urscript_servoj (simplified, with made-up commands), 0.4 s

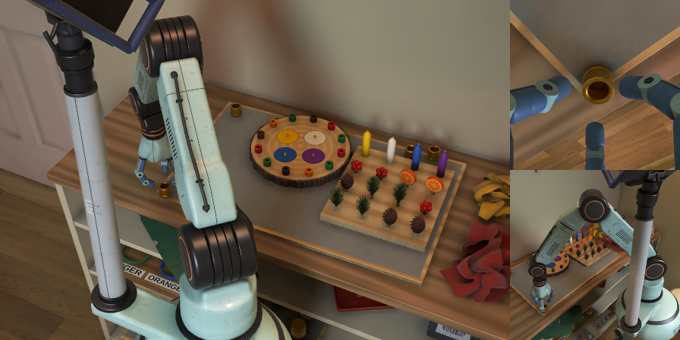R joints -48 36 106 -8 34 -148, 317 366 68, 0 0 -100, -92 -39 0, 46, tips 0 -31 147, 27 15 146, -27 15 146. Torso joints 296. Base. Camera -690 -456 1258, 64 35 -68, 45 -89 -4
servoj([-0.8311, 0.6270, 1.8444, -0.1473, 0.5944, -2.5880])
rq_move(172)
set_thumb([0.000, -0.031, 0.147])
set_index([0.027, 0.015, 0.146])
set_middle([-0.027, 0.015, 0.146])
set_torso([0.296])
set_base([0.000, 0.000, 0.0000])

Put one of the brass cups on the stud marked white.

servoj([-0.8261, 0.6858, 1.8517, -0.1633, 0.5270, -2.5732])
rq_move(171)
set_thumb([0.000, -0.032, 0.147])
set_index([0.027, 0.016, 0.146])
set_middle([-0.027, 0.016, 0.146])
